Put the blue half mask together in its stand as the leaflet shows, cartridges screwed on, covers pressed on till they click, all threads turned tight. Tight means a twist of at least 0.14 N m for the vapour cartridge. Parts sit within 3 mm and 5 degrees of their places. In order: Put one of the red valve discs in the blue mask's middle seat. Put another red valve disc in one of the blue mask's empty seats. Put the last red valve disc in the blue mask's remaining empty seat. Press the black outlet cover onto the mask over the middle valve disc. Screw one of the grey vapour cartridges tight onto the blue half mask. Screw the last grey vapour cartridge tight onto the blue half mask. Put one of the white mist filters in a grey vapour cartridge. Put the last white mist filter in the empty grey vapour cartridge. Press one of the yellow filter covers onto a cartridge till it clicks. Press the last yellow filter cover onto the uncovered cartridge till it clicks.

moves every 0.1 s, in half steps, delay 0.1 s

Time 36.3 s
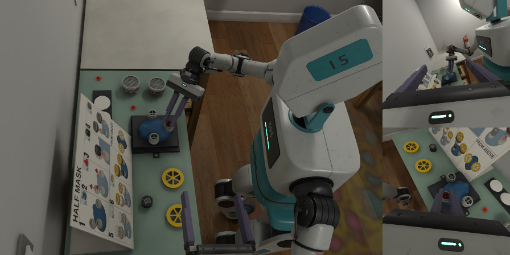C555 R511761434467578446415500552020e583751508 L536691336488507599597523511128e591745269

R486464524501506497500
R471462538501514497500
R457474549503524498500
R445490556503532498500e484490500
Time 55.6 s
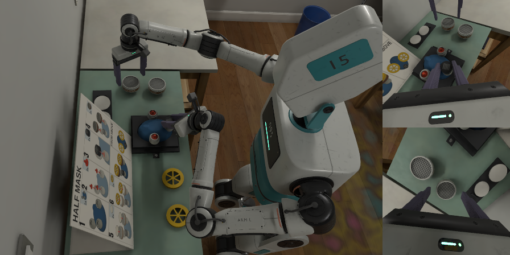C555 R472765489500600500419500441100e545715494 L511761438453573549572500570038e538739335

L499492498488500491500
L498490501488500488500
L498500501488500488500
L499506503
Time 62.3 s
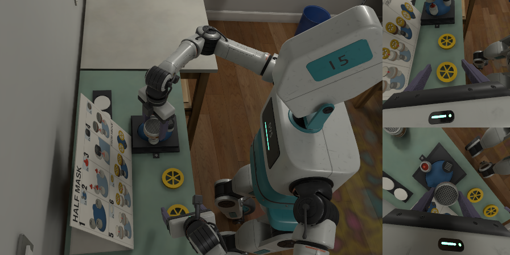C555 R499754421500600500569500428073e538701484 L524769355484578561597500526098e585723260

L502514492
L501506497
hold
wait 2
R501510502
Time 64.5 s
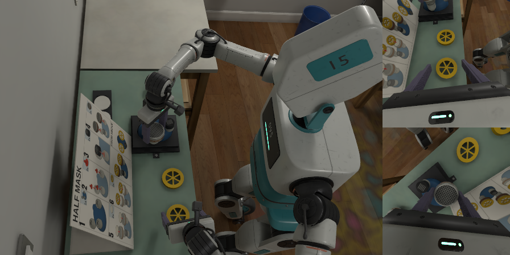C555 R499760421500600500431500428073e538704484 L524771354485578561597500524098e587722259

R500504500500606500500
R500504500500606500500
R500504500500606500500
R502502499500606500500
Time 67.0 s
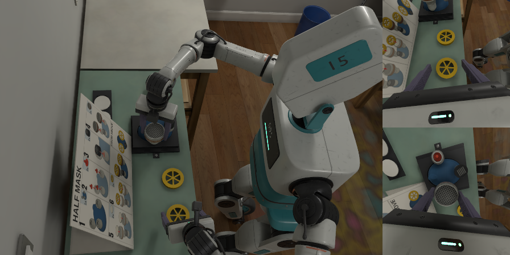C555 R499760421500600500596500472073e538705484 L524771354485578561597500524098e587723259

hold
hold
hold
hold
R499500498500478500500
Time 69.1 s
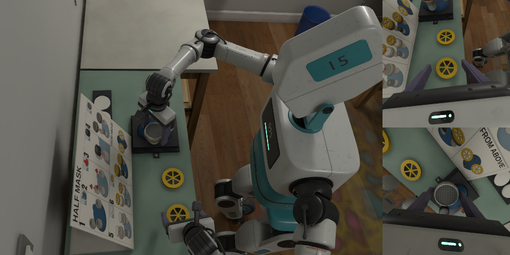C555 R499760421500600501421500562086e538705484 L524771354485578561597500524098e587723259

R500500500499398498500
R500500500499398498500
R500500500500398500500
R500500500500420500500
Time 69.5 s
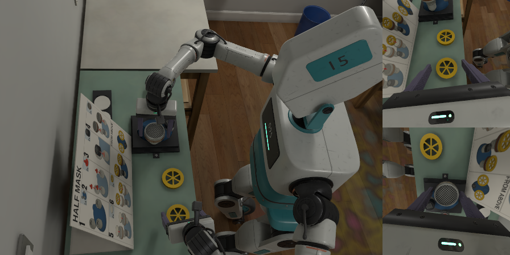C555 R499760421500600500400500498086e538705484 L524771354485578561597500524098e587723259

R500500500500462500500
hold
hold
R500500500500500500483
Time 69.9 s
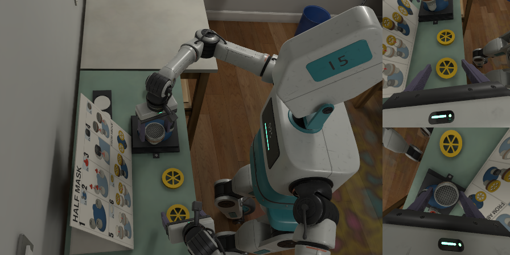C555 R499760421500600500411500454086e538705484 L524771354485578561597500524098e587723259

hold
hold
hold
hold
hold
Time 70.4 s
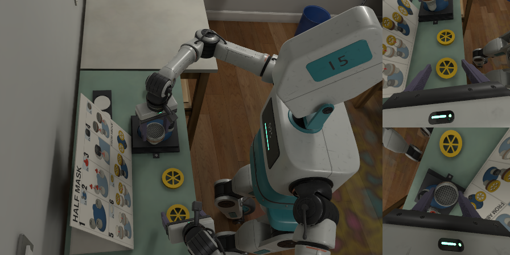C555 R499760421500600500411500454073e538705484 L524771354485578561597500524098e587723259

R501500502500514500500
R501500502500536500495
R501500502500562500500
R501502502500588500500
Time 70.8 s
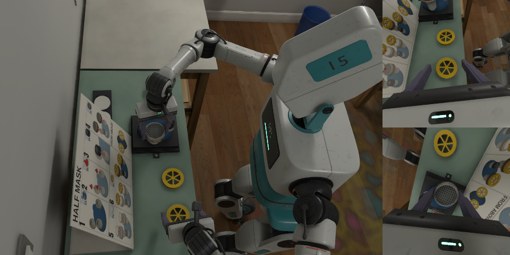C555 R499760421500600500404500471073e538705484 L524771354485578561597500524098e587723259

R500502500500602500500
R500502500500608500500e499496498
R501500502500610500500
R501500502500608500500
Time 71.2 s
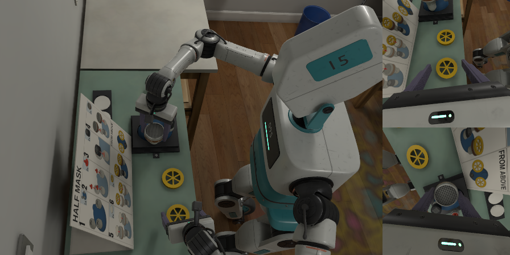C555 R499761421500600500412500547073e538705484 L524771354485578561597500524098e587722259

R501502502500608500500
R503502501500608500500
R503502501500608500500
R501502502500610500500
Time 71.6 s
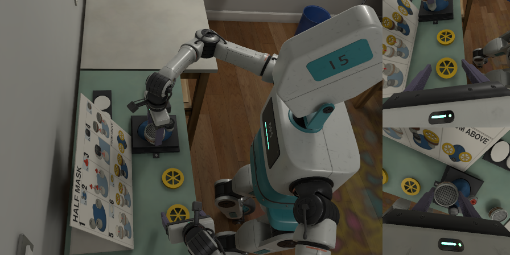C555 R499761421500600500474500597073e538705484 L524772354485578561597500524098e587722259

R501502502502610499500
R501502502502608499500
R503500501500608500500
R503500501500608500500
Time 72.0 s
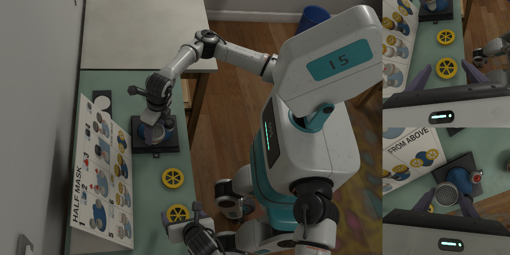C555 R499761421500600500554500584073e538705484 L524772354485578561597500524098e587722259

R501502502502608499500
R500502500502610499500
R503500501500594500500e499498498
R503500501500564500500
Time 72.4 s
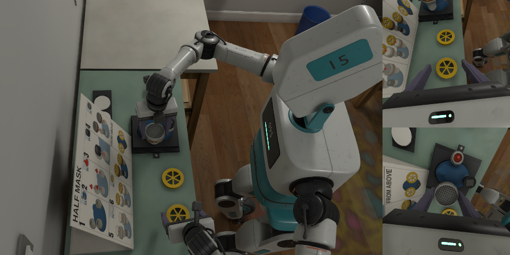C555 R499761421500600500598500519073e538706484 L524771354485578561597500524098e587722259

R503500501499536498500
R502502499
hold
hold
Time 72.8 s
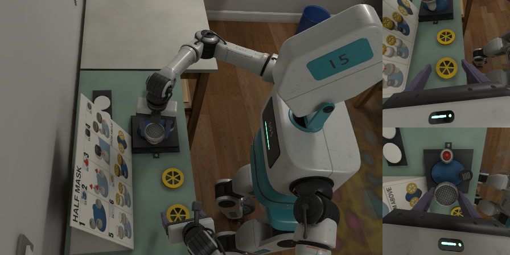C555 R499761421500600500600500497073e538706484 L524772354485578561597500524098e587722259

hold
R502502499500502500514
hold
R502502499499500498500
hold
R500496500
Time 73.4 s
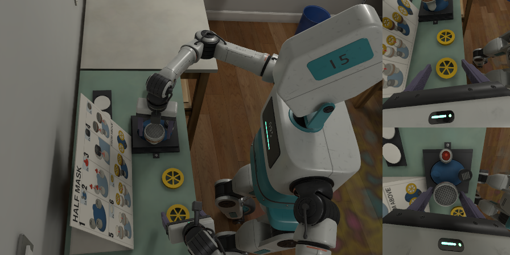C555 R500761421500600500600500496087e538706484 L524771354485578561597500524098e587722259

R500486500
R499474505500498500513
R498462520500484500500
R499452538500466500500e513460525 Le499500498
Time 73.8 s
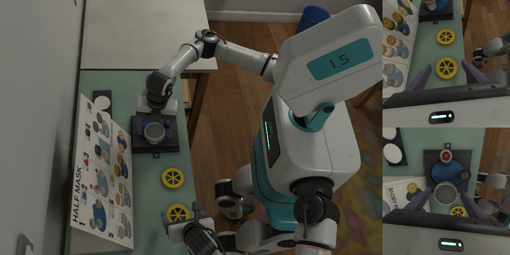C555 R500758422500600500600500497100e538705484 L524771354485578561597500524098e587722259

R499458554500440500500e520458537
R500470567500418500500e526476545 Le499506503
R500486574500408500500
R499496577500404500500
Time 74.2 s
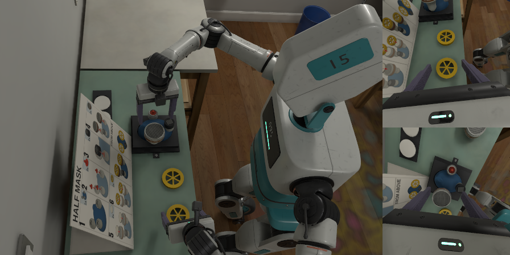C555 R499750433500600500592500539100e543698492 L524771354485578561597500524098e587722259

R499502577500404500500
R499508577502406499500
R496512576500406500500
R496514576500404500500
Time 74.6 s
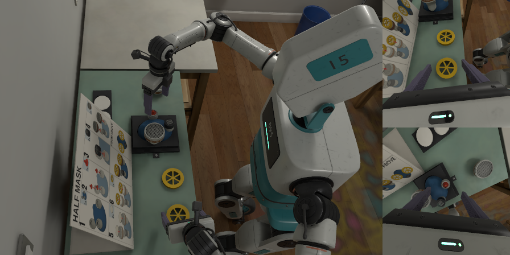C555 R499750450500600500544500590100e550699502 L524771354485578561597500524098e587722259

R498518575501404502500
R500520574501404502500
R499522573500404500500
R499524573502406499500
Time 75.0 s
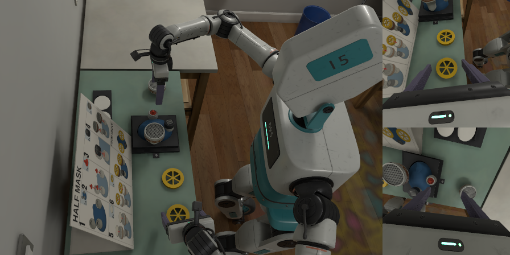C555 R499753466500600500473500596100e558702511 L524771354485578561597500524098e587722259

R499528573500406500500
R500530570500406500500
R499532561501414502500e525504518
R499530549501428502500e520502514
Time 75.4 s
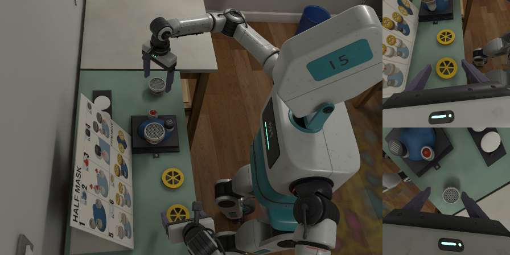C555 R499759482500600500416501555100e565705516 L524771354485578561597500524098e587722259

R499524531500448500500e511504507
R499518514500468500500
R500510507500486500500
R499504503502496499500
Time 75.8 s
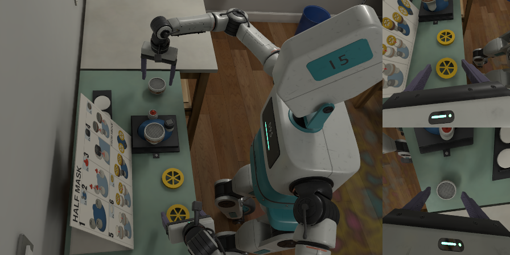C555 R498765490500600500401500517100e568705518 L524771354485578561597500524098e587722259

hold
R499498498
hold
hold
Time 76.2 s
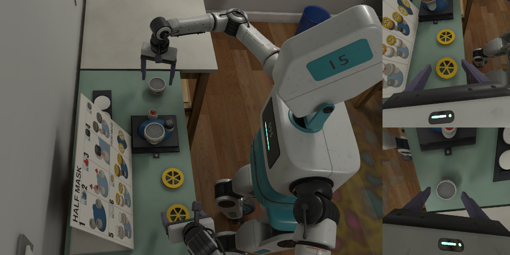C555 R498765490501600500401501515100e567705518 L524771354485578561597500524098e587722259

R500514500
R500530500498500501500
R502538499
R502538499
